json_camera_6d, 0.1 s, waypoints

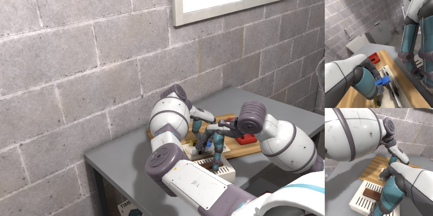R 169 179 1144, -29 90 32, -28 -40 87, 119, tips 21 -14 152, 30 130 154, 6 130 155. L 188 136 1338, 12 90 43, -96 22 -19, 15, tips 22 -40 153, 28 -75 154, 6 -76 154. Camera 1645, -7 -89 -45
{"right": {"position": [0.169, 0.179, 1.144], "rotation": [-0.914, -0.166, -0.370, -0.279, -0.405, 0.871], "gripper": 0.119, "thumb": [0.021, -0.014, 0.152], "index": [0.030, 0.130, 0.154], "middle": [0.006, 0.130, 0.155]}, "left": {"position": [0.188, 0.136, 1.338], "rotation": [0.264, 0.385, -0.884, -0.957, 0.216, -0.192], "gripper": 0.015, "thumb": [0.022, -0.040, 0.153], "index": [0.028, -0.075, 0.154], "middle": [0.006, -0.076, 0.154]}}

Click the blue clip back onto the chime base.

{"right": {"position": [0.169, 0.178, 1.145], "rotation": [-0.914, -0.166, -0.370, -0.279, -0.404, 0.871], "gripper": 0.119, "thumb": [0.021, -0.014, 0.152], "index": [0.030, 0.129, 0.154], "middle": [0.006, 0.130, 0.155]}, "left": {"position": [0.188, 0.133, 1.336], "rotation": [0.267, 0.376, -0.887, -0.956, 0.219, -0.195], "gripper": 0.001, "thumb": [0.025, -0.078, 0.136], "index": [0.029, -0.051, 0.144], "middle": [0.007, -0.062, 0.149]}}
